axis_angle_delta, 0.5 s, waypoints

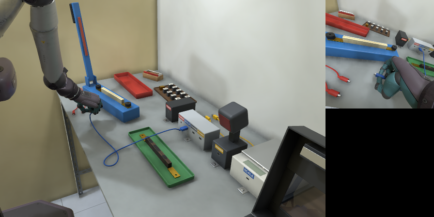R 407 -2 45, 4 30 -95, 99 -14 -1, 0, tips 18 36 106, 19 55 108, 7 44 68, -10 40 60, -21 40 54. Base. Camera 239 -1046 583, 39 80 -46, 90 -43 0

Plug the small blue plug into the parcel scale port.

position: 0.0 0.0 1.1; rotation: 0.75 0.51 0.42 0.1; thumb: 0.1 1.0 -0.5; index: 0.2 -1.1 -0.7; middle: 0.0 0.0 -0.4; ring: 0.0 0.1 -0.3; little: 0.0 0.1 -0.2
base: 0.0 0.0 0.0
